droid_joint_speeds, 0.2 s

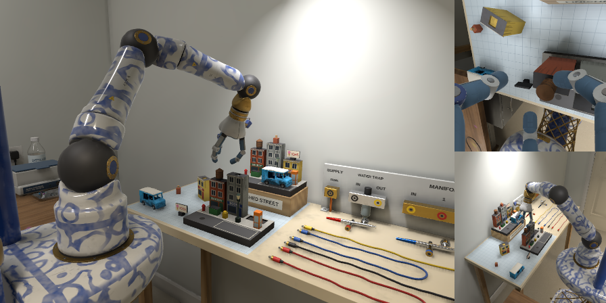R joints -32 35 -58 95 52 83 77, 524 27 1004, 0 41 -91, -44 -82 -37, 57, tips 0 -36 147, 32 18 146, -32 18 147. Torso joints 501. Base. Camera -206 -575 1206, 77 61 -19, 62 -78 1

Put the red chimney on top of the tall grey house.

[-1.05, -0.13, -0.21, 0.26, -0.29, -0.84, 0.62, 0.74, 0.000, 0.019, 0.000, -0.024, -0.013, 0.000, 0.017, -0.007, 0.000, 0.000, 0.000, 0.000, 0.00]
